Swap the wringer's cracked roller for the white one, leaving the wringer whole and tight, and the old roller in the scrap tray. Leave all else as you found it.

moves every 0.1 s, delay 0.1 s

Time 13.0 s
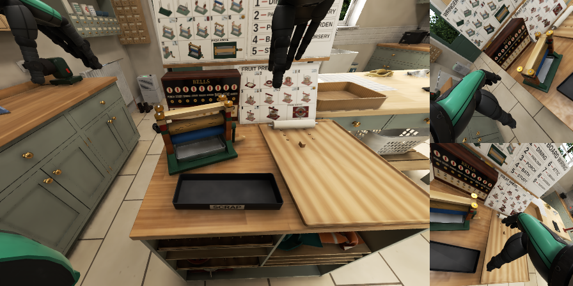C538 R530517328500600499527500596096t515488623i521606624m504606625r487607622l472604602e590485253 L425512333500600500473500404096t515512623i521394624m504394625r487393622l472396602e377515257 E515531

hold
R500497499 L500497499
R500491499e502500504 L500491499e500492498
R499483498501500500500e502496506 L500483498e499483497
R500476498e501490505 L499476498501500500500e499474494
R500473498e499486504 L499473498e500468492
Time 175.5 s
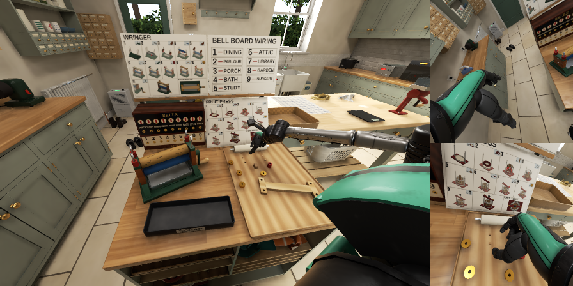C535 R546609393470595508524500597026t515518624i515575625m506544574r490540566l479540559e607538301 L377514277500600500549500413096t515512623i521394624m504394625r487393622l472396602e397496176 E471535

R453475506500484500500
R452476505500484500500
R452475505500484500500
R453475505500484500500e478499521
R452475505500484500500e476496521
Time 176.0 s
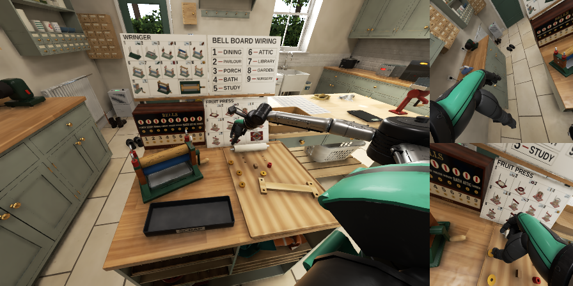C535 R519595396469595497491500600026t515518624i515575625m506544574r490540566l479540559e596540313 L377514277500600500549500413096t515512623i521394624m504394625r487393622l472396602e397496176 E471535

R452475505501484500500
R452476505501484500500
R452475505500485501500
R455477504500484500500
R458479503501483500500
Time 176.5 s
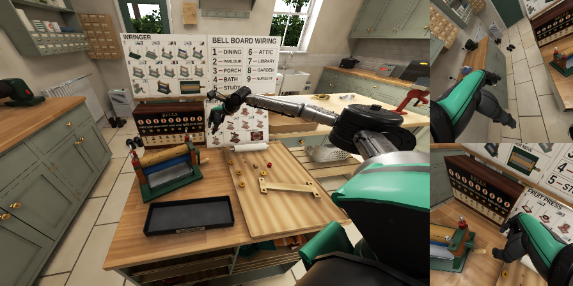C535 R493583398471595488463500593026t515518624i515575625m506544574r490540566l479540559e580538324 L377514277500600500549500413096t515512623i521394624m504394625r487393622l472396602e397496176 E471535

R459483498501485500500
R458488491500488500500
R462493487500490500500
R469497486500491501500
R479502488500493501500
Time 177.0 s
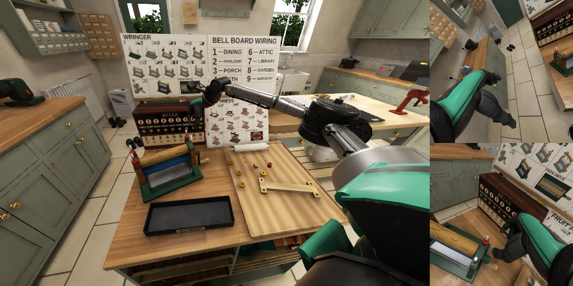C535 R473577394474595482443500582026t515518624i515575625m506544574r490540566l479540559e566538329 L377514277500600500549500413096t515512623i521394624m504394625r487393622l472396602e397496176 E471535

R488506492500496500500
R494506496501498500500
hold
hold
hold
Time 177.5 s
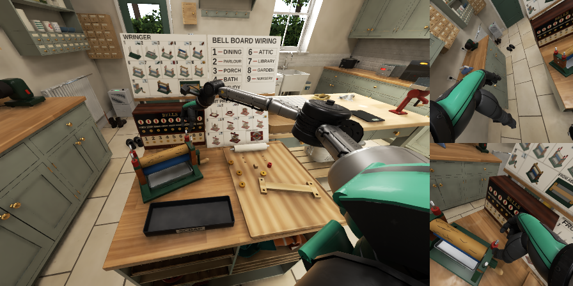C535 R470579392475595482439499579026t515518624i515575625m506544574r490540566l479540559e564539330 L377514277500600500549500413096t515512623i521394624m504394625r487393622l472396602e397496176 E471535

hold
R500511500
R499521501
R499528501
R499526500
R500522499
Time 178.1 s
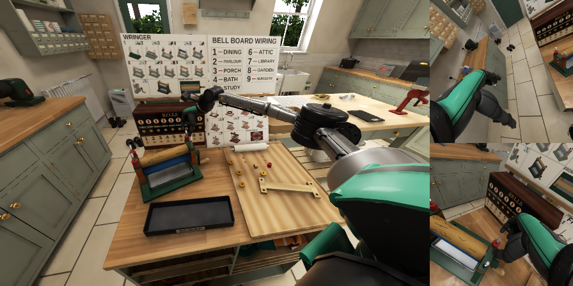C535 R469588392475595482439499579026t515518624i515575625m506544574r490540566l479540559e563543329 L377514277500600500549500413096t515512623i521394624m504394625r487393622l472396602e397496176 E471535

R500515500
R500508500500500500500
hold
hold
hold
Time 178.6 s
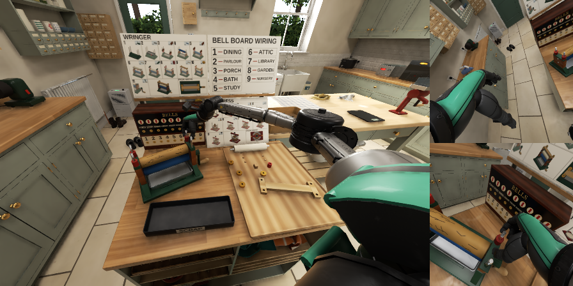C535 R469594392475595482439499579026t515518624i515575625m506544574r490540566l479540559e563544329 L377514277500600500549500413096t515512623i521394624m504394625r487393622l472396602e397496176 E471535

Rt500505500i500496500
hold
Ri500496500
Rt500504500i500496500
Ri500496500
Rt500503500i500496500
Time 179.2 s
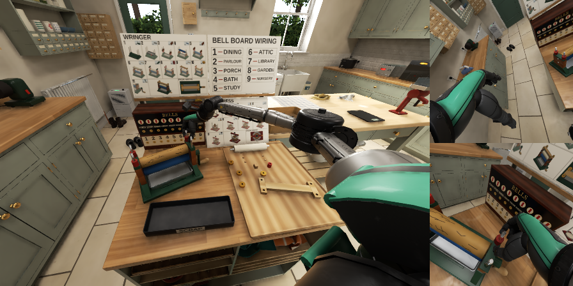C535 R469594392475595482439499579017t515524624i515570625m506544574r490540566l479540559e563544329 L377514277500600500549500413096t515512623i521394624m504394625r487393622l472396602e397496176 E471535

Rt500503500i500496500
Rt500504500i500496500
Ri500496500
Rt500504500i500496500
Rt500504500i500496500
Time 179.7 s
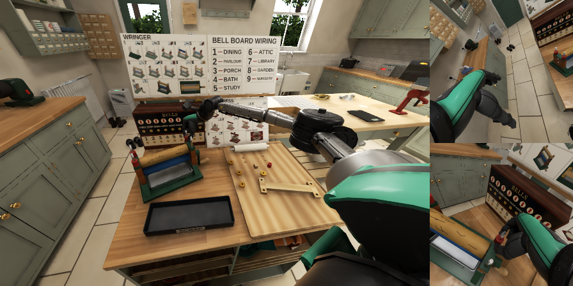C535 R469594392475595482439499579011t515529624i515565625m506544574r490540566l479540559e563544329 L377514277500600500549500413096t515512623i521394624m504394625r487393622l472396602e397496176 E471535

Ri500495500
Rt500499500i500499500
Rt500505498i501494498r500500499l500500499
Rt501511497i502490497m500500497r500500497l500500497
Rt501515496i502487496
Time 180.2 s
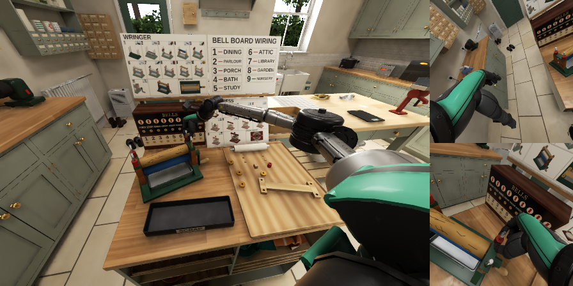C535 R469594392475595482439499579007t515530624i516561625m506544573r490540565l479540558e563544329 L377514277500600500549500413096t515512623i521394624m504394625r487393622l472396602e397496176 E471535

Ri502488496m500500497r500500497
Ri502487495m500500497r500500497l501500498
Rt501513496m500500497l501501498
Ri502487496m500500497r500500497l500501498
Rm500500497r500500497l500500498
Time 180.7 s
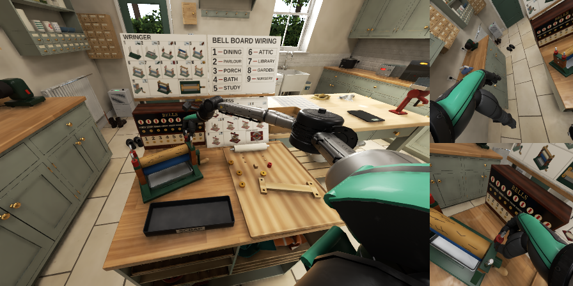C535 R469594392475595482439499579006t515531624i516561625m507544568r490540561l479540555e563544329 L377514277500600500549500413096t515512623i521394624m504394625r487393622l472396602e397496176 E471535

R500495500
R500486500m500500497r500501497l500500498
R500479500
R501477500m500500497l500501498e501488501
R501477499
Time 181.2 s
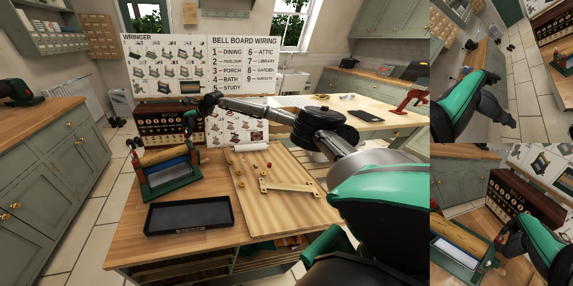C535 R469587392475595482439499580006t515532624i516561625m507544564r490541557l479541552e564541330 L377514277500600500549500413096t515512623i521394624m504394625r487393622l472396602e397496176 E471535

R500477500m500501498r499501499l500501499
R500477500
R500476500
R504478501r500502499
R509484504500502500500
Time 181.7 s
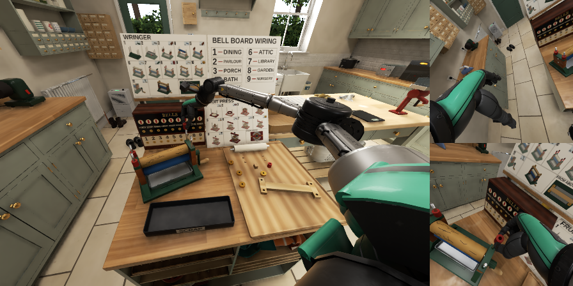C535 R469575392475595482439499580007t515532624i516561625m507545563r490542556l478542551e564538330 L377514277500600500549500413096t515512623i521394624m504394625r487393622l472396602e397496176 E471535

R518492510500506500500
R528497515500509500500
R536503515499511500500
R540509510499512500500
R543516502500513500500
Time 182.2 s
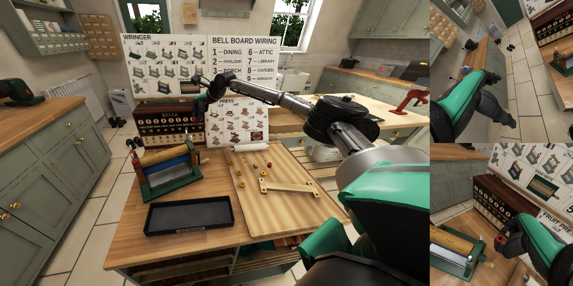C535 R483573398472595485451500587007t515532624i516561625m507545563r490543556l478542551e570536328 L377514277500600500549500413096t515512623i521394624m504394625r487393622l472396602e397496176 E471535

R547521496500514500500
R549524492500515500500
R549524491500515500500
R549526491499515500500
R549526492499515500500
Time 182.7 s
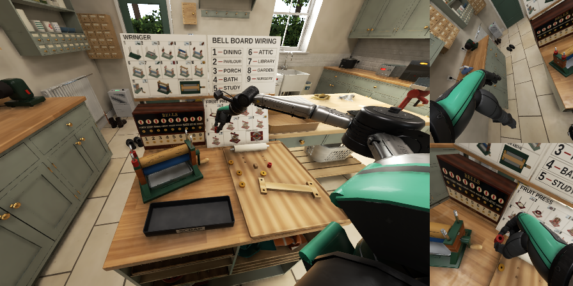C535 R510586395469595494479499598007t515532624i516561625m507545563r490543556l478542551e593539316 L377514277500600500549500413096t515512623i521394624m504394625r487393622l472396602e396496176 E471535

R549525491500515500500
R549525491500515500500
R549525491499515500500
R549525492499515500500
R549526492499516499500
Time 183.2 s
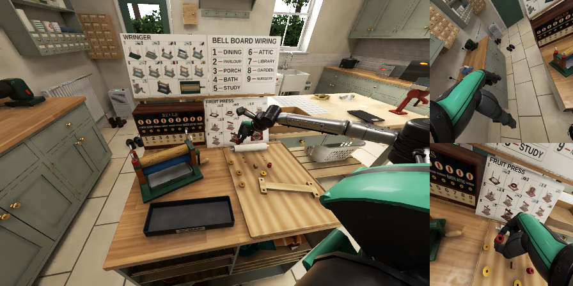C535 R536600391468595502507500600007t515532624i516561625m507545563r490543556l478542551e606538303 L377514277500600500549500413096t515512623i521394624m504394625r487393622l472396602e397496176 E471535

R549526491500516499500
R548525491500515500500
R549525491500515500500
R549525492500515500500
R549526492499515500500
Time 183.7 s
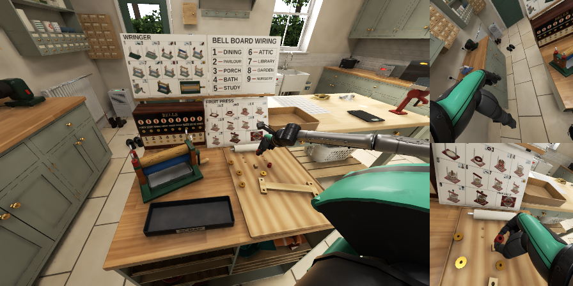C535 R562613387471595511534500594007t515532624i516561625m507545563r490543556l478542551e613535293 L377514277500600500549500413096t515512623i521394624m504394625r487393622l472396602e397496176 E471535

R547525492499515500500e507500489
R545523492500515500500e505501491
R537523494500512500500e503502495
R529524495500509499500
R518525497500506499500
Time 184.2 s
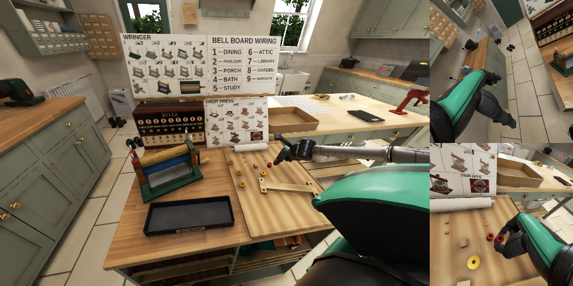C535 R584626383474595517555500584007t515532624i516561625m507545563r490543556l478542551e614535289 L377514277500600500549500413096t515512623i521394624m504394625r487393622l472396602e397496176 E471535

R509524499
R502521500500501500500
R500517499
R500510499
hold
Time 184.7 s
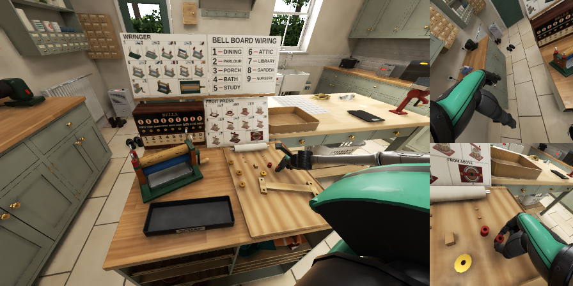C535 R586635383474595518557500582007t516532624i516561625m507545563r490543556l478542551e612537293 L377514277500600500549500413096t515512623i521394624m504394625r487393622l472396602e397496176 E471535

hold
hold
hold
R500500500
hold
hold
